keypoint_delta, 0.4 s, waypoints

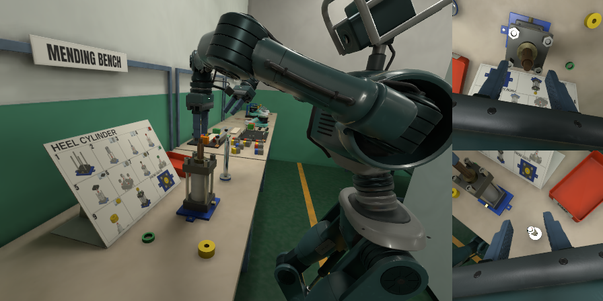R 21 114 930, -55 77 -33, -52 0 86, 46. L -73 155 681, 0 100 -1, -24 -1 -97, 56. Base. Camera 430, 2 30 95, 100 -5 0

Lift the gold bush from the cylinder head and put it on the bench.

R500500500 L500588500501501501501501501 B500500500
